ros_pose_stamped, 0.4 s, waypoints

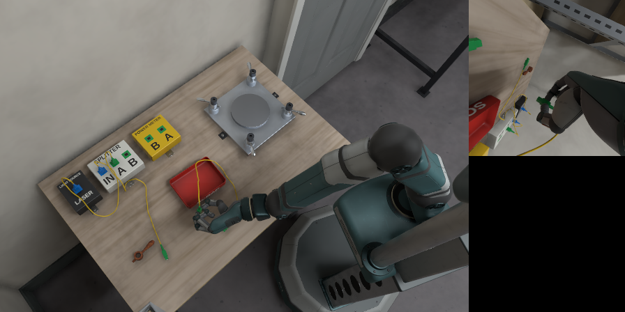R 228 592 126, 74 58 -34, -62 79 0, 2, tips 18 34 106, 19 57 108, 6 45 62. Base. Camera -98 661 1199, 38 -19 -91, -33 -94 6
pose: {position: {x: 0.2276, y: 0.5918, z: 0.1260}, orientation: {x: -0.268, y: 0.773, z: 0.189, w: 0.543}}
gripper: {position: 0.0017}
thumb: {thumb_x: 0.0183, thumb_y: 0.0342, thumb_z: 0.1062}
index: {index_x: 0.0191, index_y: 0.0566, index_z: 0.1081}
middle: {middle_x: 0.0065, middle_y: 0.0454, middle_z: 0.0622}
base: {forward: 0.0000, left: 0.0000, turn_left: 0.000}

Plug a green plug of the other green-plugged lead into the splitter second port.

pose: {position: {x: 0.2284, y: 0.5909, z: 0.1267}, orientation: {x: -0.268, y: 0.773, z: 0.189, w: 0.543}}
gripper: {position: 0.0003}
thumb: {thumb_x: 0.0193, thumb_y: 0.0413, thumb_z: 0.1031}
index: {index_x: 0.0202, index_y: 0.0495, index_z: 0.1040}
middle: {middle_x: 0.0065, middle_y: 0.0454, middle_z: 0.0621}
base: {forward: -0.0001, left: 0.0000, turn_left: -0.199}
